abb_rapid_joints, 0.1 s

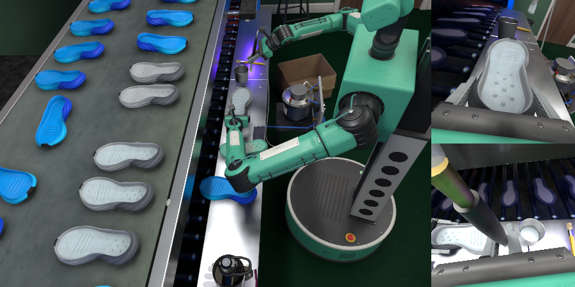R joints 34 62 -43 123 41 -52 33, 606 -273 894, 74 30 -61, 39 -92 2, 15. L joints 64 31 -101 90 -24 7 -94, 594 -46 734, 25 -88 -40, -96 -27 -1, 97. Torso joints 572. Base. Camera 151 981 1920, 32 -53 -78, -92 -38 -11
T_ROB_R: MoveAbsJ [34.4,62.4,-42.5,123.1,41.0,-51.9,33.5], vmax, fine, tool0;
T_ROB_R: g_MoveTo 14.6;
T_ROB_L: MoveAbsJ [64.1,30.9,-101.4,89.7,-24.3,7.1,-93.5], vmax, fine, tool0;
T_ROB_L: g_MoveTo 96.5;
Set_torso [572.0];
Set_base [0.0,0.0,0.0];

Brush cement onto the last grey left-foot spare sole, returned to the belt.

T_ROB_R: MoveAbsJ [34.1,64.7,-41.8,123.5,43.1,-50.7,32.8], vmax, fine, tool0;
T_ROB_R: g_MoveTo 0.3;
T_ROB_L: MoveAbsJ [65.2,34.8,-98.8,95.7,-24.5,5.9,-92.8], vmax, fine, tool0;
T_ROB_L: g_MoveTo 86.6;
Set_base [0.0,0.1,0.0];
